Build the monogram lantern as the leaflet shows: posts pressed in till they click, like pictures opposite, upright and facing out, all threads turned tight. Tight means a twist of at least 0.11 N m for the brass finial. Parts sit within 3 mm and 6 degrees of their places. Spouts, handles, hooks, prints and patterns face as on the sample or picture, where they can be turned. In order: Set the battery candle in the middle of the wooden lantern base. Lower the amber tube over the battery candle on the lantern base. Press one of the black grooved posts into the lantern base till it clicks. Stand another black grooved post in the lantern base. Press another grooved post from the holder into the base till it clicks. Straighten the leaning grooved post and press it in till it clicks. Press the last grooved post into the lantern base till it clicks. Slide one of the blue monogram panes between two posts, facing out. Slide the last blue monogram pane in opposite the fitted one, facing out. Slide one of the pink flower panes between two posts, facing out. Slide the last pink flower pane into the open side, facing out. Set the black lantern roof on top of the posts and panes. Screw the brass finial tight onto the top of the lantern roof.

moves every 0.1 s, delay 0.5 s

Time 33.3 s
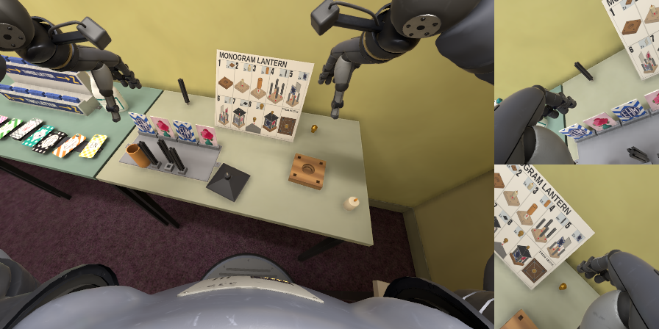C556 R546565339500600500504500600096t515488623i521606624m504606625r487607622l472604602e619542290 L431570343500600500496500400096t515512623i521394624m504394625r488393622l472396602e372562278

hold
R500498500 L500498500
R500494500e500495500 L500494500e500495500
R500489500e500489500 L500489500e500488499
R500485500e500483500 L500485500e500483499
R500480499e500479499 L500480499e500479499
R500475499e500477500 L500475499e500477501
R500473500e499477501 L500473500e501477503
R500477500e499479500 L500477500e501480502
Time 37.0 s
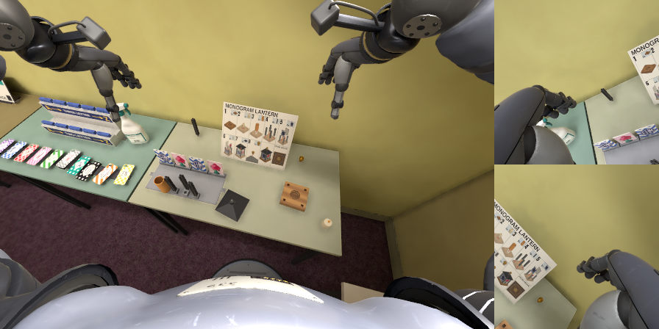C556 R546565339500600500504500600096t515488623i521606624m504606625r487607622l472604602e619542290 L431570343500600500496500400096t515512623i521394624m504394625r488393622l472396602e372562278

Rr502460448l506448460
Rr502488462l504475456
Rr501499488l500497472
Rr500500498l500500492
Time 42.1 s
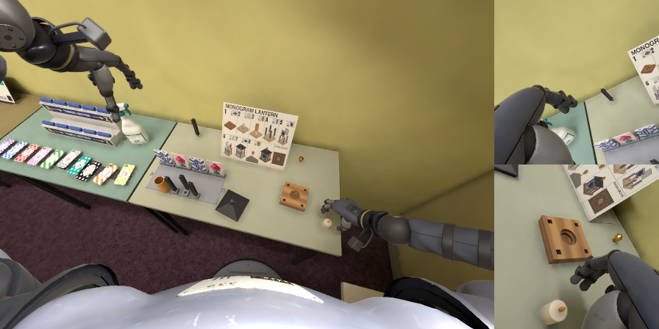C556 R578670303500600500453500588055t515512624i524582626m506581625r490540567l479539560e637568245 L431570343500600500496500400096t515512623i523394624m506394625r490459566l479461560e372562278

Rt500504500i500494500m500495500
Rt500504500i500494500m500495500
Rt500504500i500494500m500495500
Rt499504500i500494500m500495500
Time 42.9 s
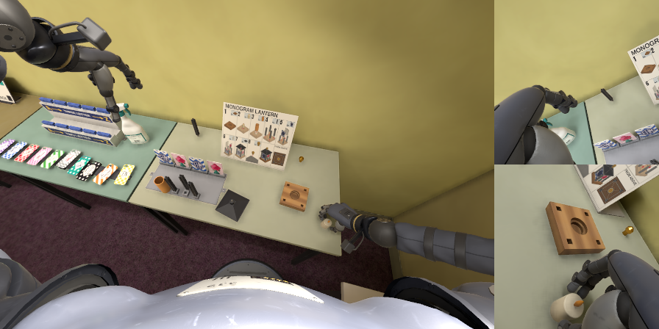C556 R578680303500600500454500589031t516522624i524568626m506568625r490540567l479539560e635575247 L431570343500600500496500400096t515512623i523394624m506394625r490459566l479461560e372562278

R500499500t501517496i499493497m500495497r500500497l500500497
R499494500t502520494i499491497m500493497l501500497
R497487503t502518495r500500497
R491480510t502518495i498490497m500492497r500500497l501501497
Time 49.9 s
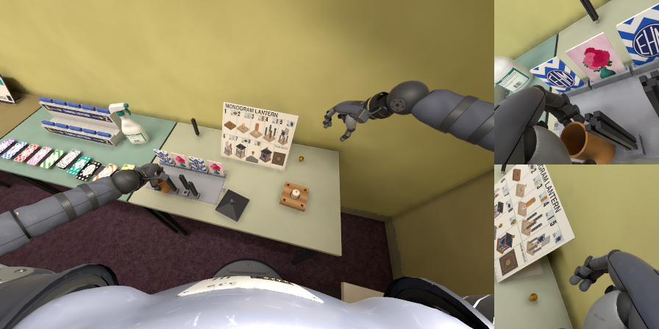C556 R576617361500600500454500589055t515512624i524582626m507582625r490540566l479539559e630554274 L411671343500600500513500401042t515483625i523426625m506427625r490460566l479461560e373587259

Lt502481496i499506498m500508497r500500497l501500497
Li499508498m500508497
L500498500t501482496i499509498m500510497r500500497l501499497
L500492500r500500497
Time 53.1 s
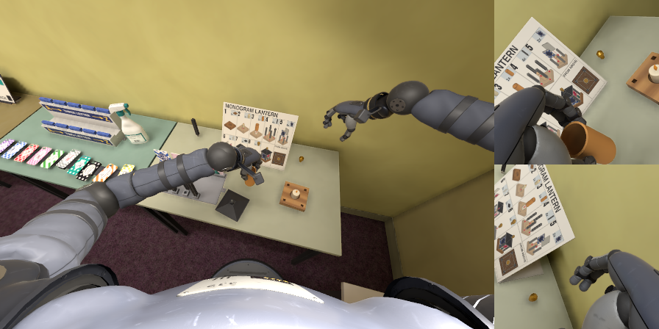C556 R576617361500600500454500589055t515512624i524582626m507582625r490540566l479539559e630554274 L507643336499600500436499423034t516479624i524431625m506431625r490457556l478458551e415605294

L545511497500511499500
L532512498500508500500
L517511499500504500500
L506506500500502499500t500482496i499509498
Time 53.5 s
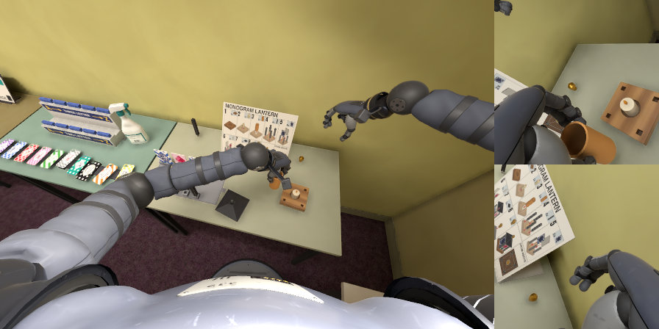C556 R576617361500600500454500589055t515512624i524582626m507582625r490540566l479539559e630554274 L534648334499600500420499440034t516479624i524431625m506431625r490457556l478458551e439605302

hold
hold
hold
L500500499
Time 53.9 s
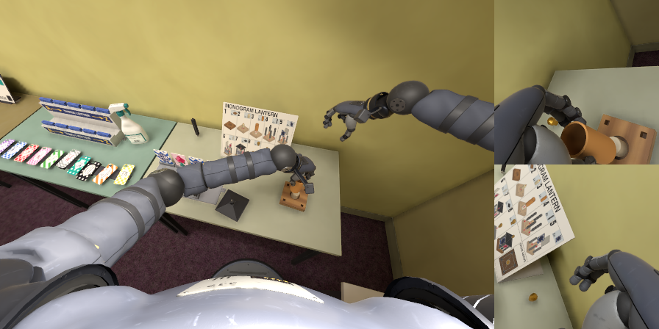C556 R576617361500600500454500589055t515512624i524582626m507582625r490540566l479539559e630554274 L550652333499600500413499452034t516479624i524431625m506431625r490457556l478458551e451604302

L500503499501500499500
L499513499
L499523499501500500500
L500525499502500501500
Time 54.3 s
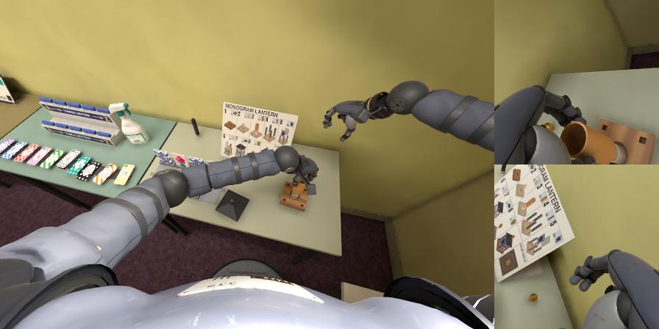C556 R576616361500600500454500589055t515512624i524582626m507582625r490540566l479539559e630554274 L552654333500600500412500453034t515479624i524431625m506431625r490457556l478458551e453604302

L501520499504500502500e504503496
L501514498e503500500
L500509498502500501500e501498502
L500505498e501497503
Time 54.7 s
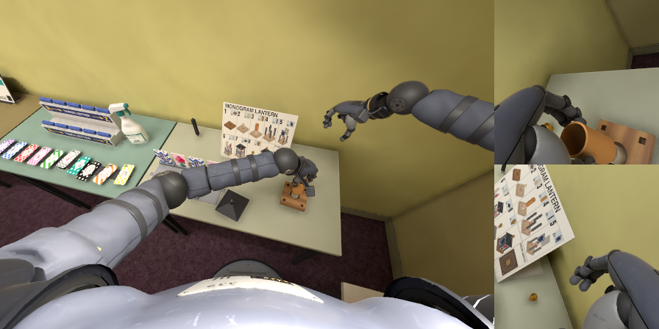C556 R576617361500600500454500589055t515512624i524582626m507582625r490540566l479539559e630554274 L552658333500600501412501453034t515479624i524431625m506431625r490457556l478458551e453606300

L501502498e501496503
L501501497e501498502
L501501498
L500503500499500499500
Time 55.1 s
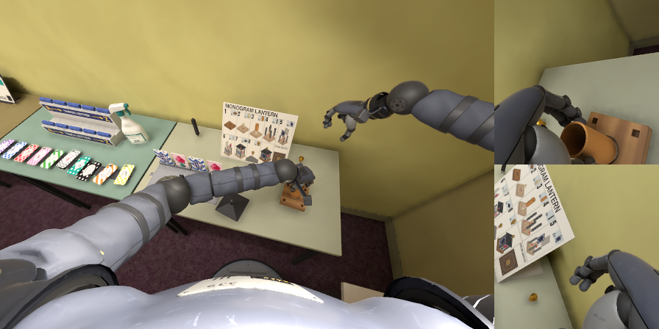C556 R576617361500600500454500589055t515512624i524582626m507582625r490540566l479539559e630554274 L552666333498600505412501453034t515479624i524431625m506431625r490457556l478458551e454607299

L498504503497500498500
L497505505497500498500
L496506505497500499500
hold
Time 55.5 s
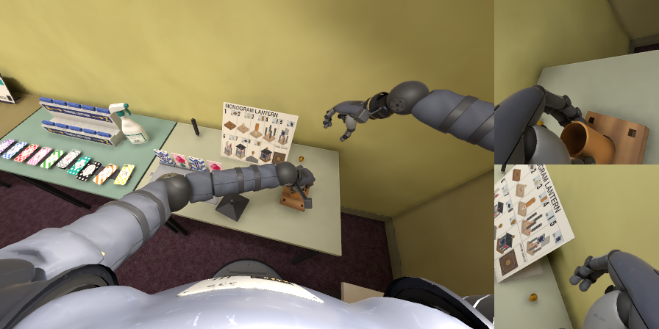C556 R576617361500600500454500589055t515512624i524582626m507582625r490540566l479539559e630554274 L552667332498600506412501453034t515479624i524431625m506431625r490457556l478458551e455606300

Lt502483496i498510497
hold
hold
L497501501
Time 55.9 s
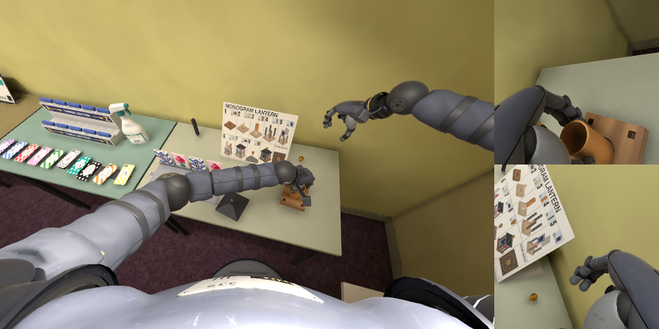C556 R576616361500600500454500589055t515512624i524582626m507582625r490540566l479539559e630554274 L553667333500600502412501453033t515479624i524430625m506431625r490457556l478458551e454606301

L497496501
L498493501
L500491500
L500493499
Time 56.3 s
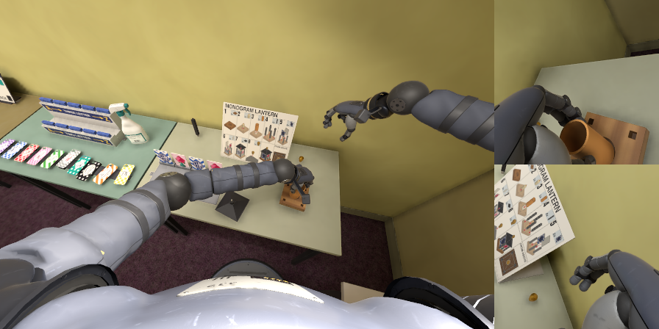C556 R576616361500600500454500589055t515512624i524582626m507582625r490540566l479539559e630554274 L552668333500600501412501453033t516479624i524430625m506431625r490457556l478458551e454605301

L500497500
Lt500483497i499510498
hold
hold
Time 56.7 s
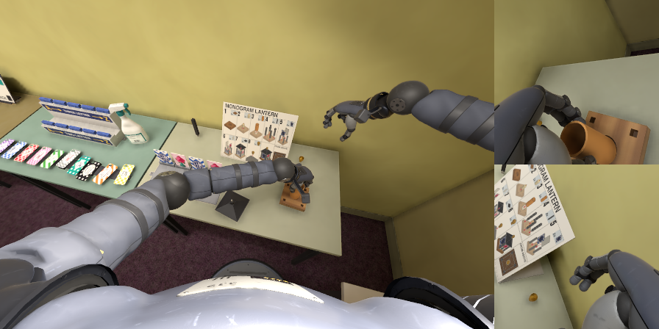C557 R576617361500600500454500589055t515512624i524582626m507582625r490540566l479539559e630554274 L552666333500600501412500453033t516479624i523430625m506431625r490457556l478458551e453605301

L500500500500500499500
L500500500501500498500
L500501499503500499500
L500503498504500501500
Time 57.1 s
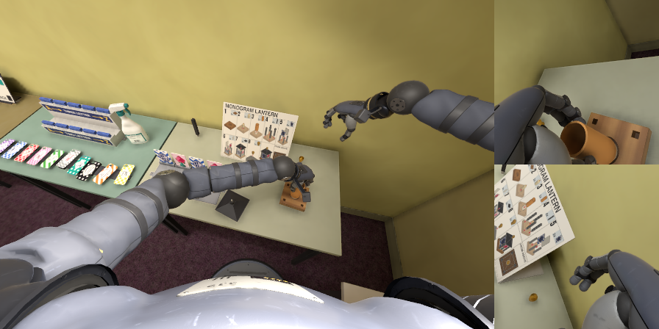C556 R576616361500600500454500589055t515512624i524582626m507582625r490540566l479539559e630554274 L552664333500600501412501453034t516480624i524431625m506432625r490457556l478458551e453605302

L501506498503500502500
L501507498
L501505498
L501502497
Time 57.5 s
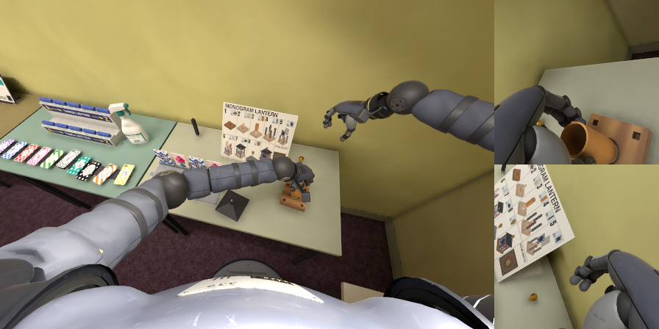C556 R576616361500600500454500589055t515512624i524582626m507582625r490540566l479539559e630554274 L552664333502600502412503453034t516480624i524431625m506432625r490457556l478458551e452605301

L500501497
L500502498
L500503501499500499500
L499503503498500498500
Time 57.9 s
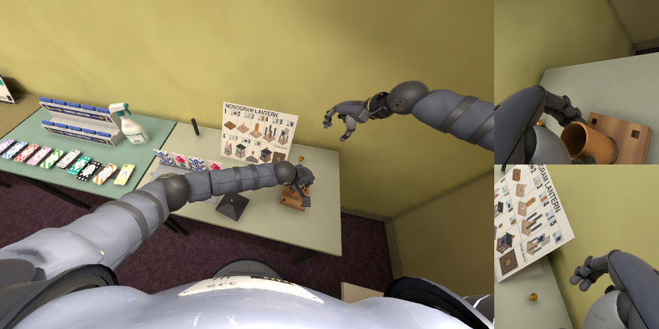C556 R576617361500600500454500589055t515512624i524582626m507582625r490540566l479539559e630554274 L552667333500600506412503453034t516480624i524431625m506432625r490457556l478458551e454606300

L498503504497500498500
L498503504497500499500
hold
hold
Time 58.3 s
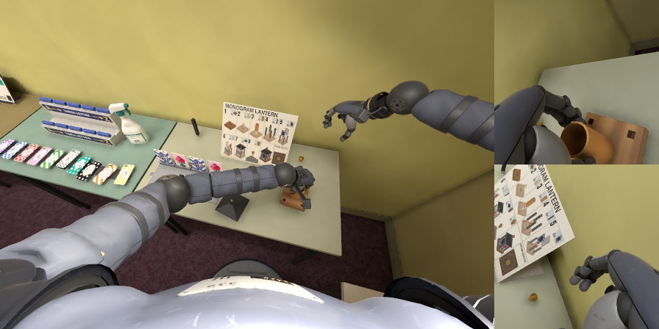C556 R576616361500600500454500589055t515512624i524582626m507582625r490540566l479539559e630554274 L552667332500600506412503453034t516480624i524431625m506432625r490457556l478458551e454607300

hold
L499501500t500491498i499505499m500504499
L499500500t501500500i500501500m500501500
L499499500t500501500i500498500m500499500
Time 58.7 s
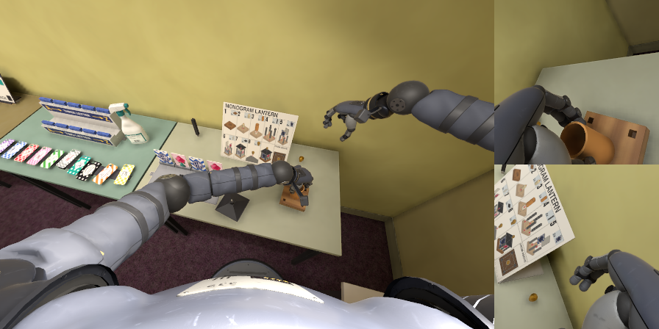C556 R576616361500600500454500589055t515512624i524582626m507582625r490540566l479539559e630554274 L552669333502600502412503453034t516480624i524431625m506432625r490457556l478458551e454607300

L499497500t500502500i500497500m500497500
L500491500t500503500i500496500m500496500
L500483500t500507500i500492500m500490500r500501502l500501501
L500472500t500514500i500484500m500483500r500503503l501502505
L500465500t499511500i500486500m500485500r500502506l500501504e494486512
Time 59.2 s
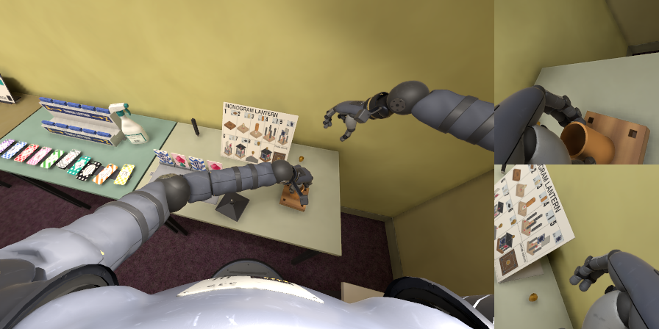C556 R576617361500600500454500589055t515512624i524582626m507582625r490540566l479539559e630554274 L552668333502600502412503453036t516482624i524431625m506431625r490457556l478458551e453606300

L500469500i500491500r500501504l500501503
L500480500l500501504
L500490500r500500502l501501504
Lr500500502
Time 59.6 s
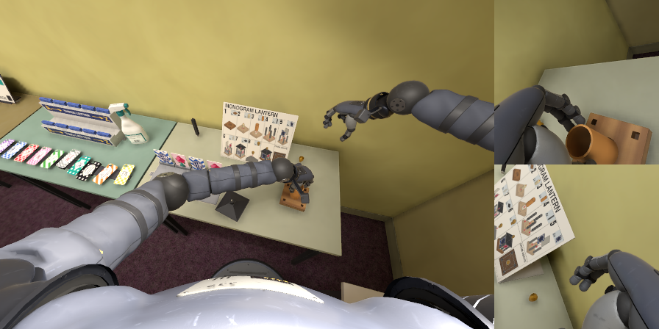C556 R576617361500600500454500589055t515512624i524582626m507582625r490540566l479539559e630554274 L552663333502600502412503453049t516487625i524423625m506423626r490458557l478459551e452605302

Lr500500502
Lr500500502l500500501
Lr500500502
B501500506
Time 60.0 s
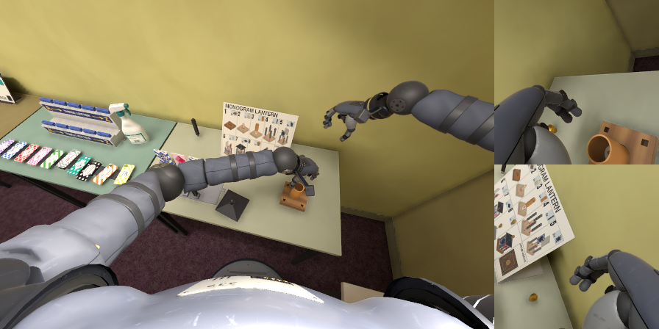C556 R576617361500600500454500589055t515512624i524582626m507582625r490540566l479539559e630554274 L552652333502600502412503453070t515496625i524411626m506411625r490460562l478461557e451601305

B503500517
B505500529
R498500502 B507500540
R497500502 L498500501 B509500550
L498500501 B511501559
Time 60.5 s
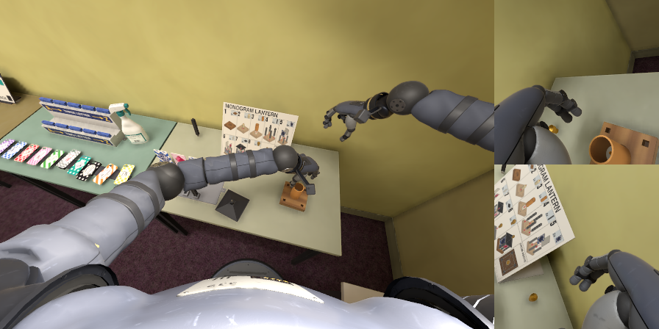C556 R576617361500600500454500589055t515512624i524582626m507582625r490540566l479539559e630554274 L552651333502600502412503453070t515496624i524411626m506411625r490460565l478461559e451601305

B512501565
B512501570
R499500500 L499500500 B513501573
B514501576
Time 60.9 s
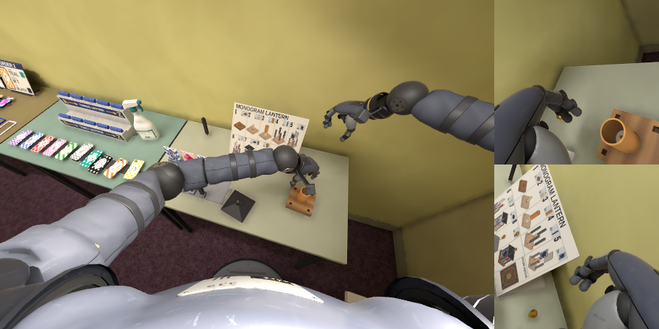C556 R576617362500600500454500589055t515512624i524582626m507582625r490540566l479539559e629554278 L552652333502600502412503453070t515496625i524411626m506411625r490460566l478461559e448601305

B514501576
B513501574
B512501570
B511501564
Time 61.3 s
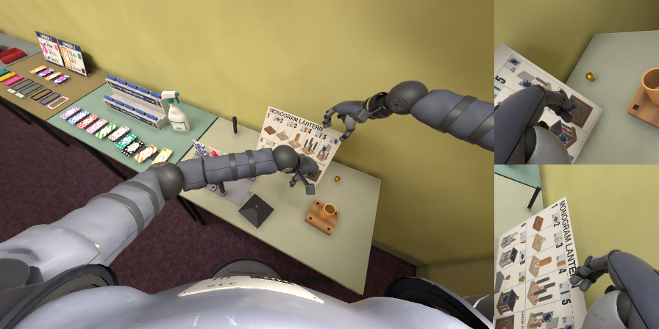C557 R575617362500600500454500589055t515512624i524582626m507582625r490540566l479539559e628554279 L552652333502600502412503453070t515496625i524411626m506411625r490460566l478461559e448601304

B510501557
B509501548
B507501538
R501499499 B505500527
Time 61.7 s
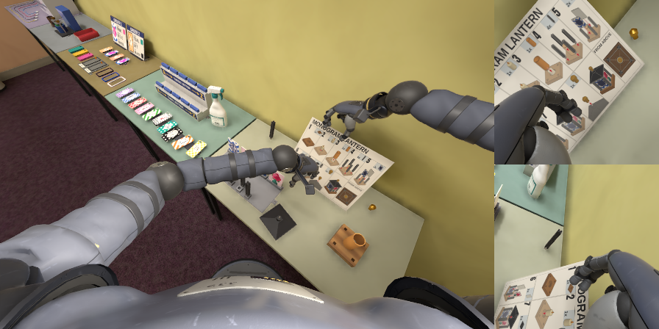C557 R575617361500600500453500589055t515512624i524582626m507582625r490540566l479539559e630554274 L552652333502600502412503453070t515496625i524411626m506411625r490460566l478461559e450601305

L501499498 B503500516
R502499498 L502499498
B500500495
B500500484
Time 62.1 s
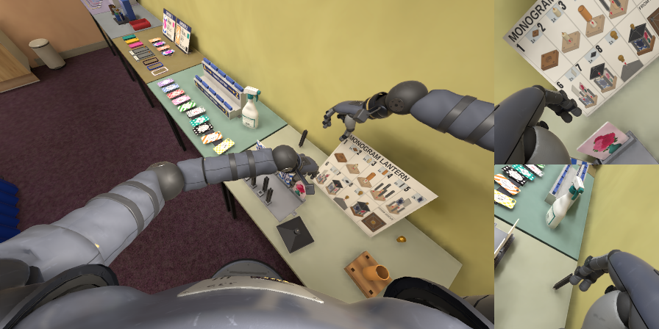C557 R576617361500600500454500589055t515512624i524582626m507582625r490540566l479539559e629554276 L552652333502600502412503453070t515496625i524411626m506411625r490460566l478461559e449601305

B500500473
R501500499 L501500499500501500500 B500500464
R502500499 B500500456
B500500448
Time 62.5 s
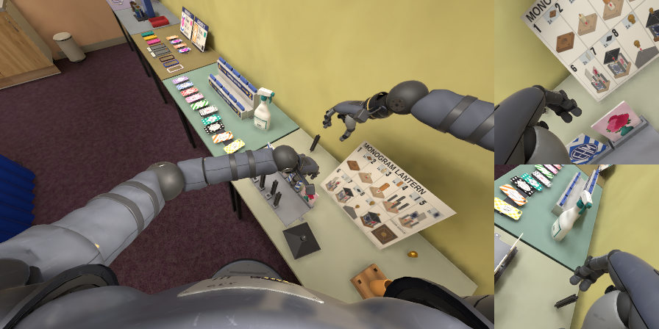C556 R576617361500600500454500589055t515512624i524582626m507582625r490540566l479539559e630554274 L552652333502600502412503453070t515496625i524411626m506411625r490460566l478461559e451601305

R501500499500501500500 B500500441
B500500435
B500500430
L501500500 B500500426
